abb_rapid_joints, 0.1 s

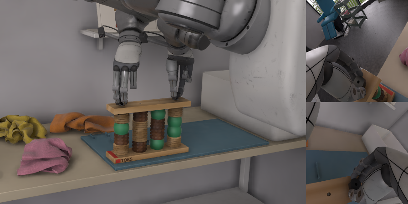R joints 82 31 -86 117 60 -109 146, 577 -25 985, 0 1 -100, 72 -69 0, 22, tips 15 31 133, 26 68 135, 7 70 135, -11 47 60. L joints 90 38 -89 90 119 -103 -141, 577 141 985, 0 -1 -100, 88 -48 0, 22, tips 15 -31 134, 26 -70 136, 7 -69 135, -12 -47 60. Torso joints 763. Base. Camera -527 632 1288, 86 -45 -25, -46 -89 3
T_ROB_R: MoveAbsJ [82.4,30.6,-86.2,117.1,59.6,-109.4,146.0], vmax, fine, tool0;
T_ROB_R: g_MoveTo 21.9;
T_ROB_R: Set_thumb [15.4,31.2,133.5];
T_ROB_R: Set_index [26.0,68.1,135.3];
T_ROB_R: Set_middle [7.1,70.4,134.8];
T_ROB_R: Set_ring [-10.7,46.6,60.5];
T_ROB_L: MoveAbsJ [89.9,37.9,-89.5,90.3,119.4,-102.9,-140.8], vmax, fine, tool0;
T_ROB_L: g_MoveTo 22.0;
T_ROB_L: Set_thumb [15.4,-31.0,133.9];
T_ROB_L: Set_index [25.9,-69.5,135.7];
T_ROB_L: Set_middle [6.9,-68.8,134.9];
T_ROB_L: Set_ring [-11.5,-46.9,60.1];
Set_torso [763.4];
Set_base [0.0,0.0,0.0];

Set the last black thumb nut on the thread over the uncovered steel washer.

T_ROB_R: MoveAbsJ [83.6,29.6,-86.5,115.4,63.2,-110.4,149.9], vmax, fine, tool0;
T_ROB_R: g_MoveTo 7.3;
T_ROB_R: Set_thumb [14.3,42.7,129.7];
T_ROB_R: Set_index [24.6,64.0,133.6];
T_ROB_R: Set_middle [6.7,65.0,133.6];
T_ROB_R: Set_ring [-10.6,46.0,60.6];
T_ROB_L: MoveAbsJ [90.9,37.4,-90.8,91.4,118.0,-103.0,-143.8], vmax, fine, tool0;
T_ROB_L: g_MoveTo 7.1;
T_ROB_L: Set_thumb [16.3,-43.8,130.8];
T_ROB_L: Set_index [24.6,-62.0,134.1];
T_ROB_L: Set_middle [6.6,-63.3,133.0];
T_ROB_L: Set_ring [-11.5,-47.0,60.2];
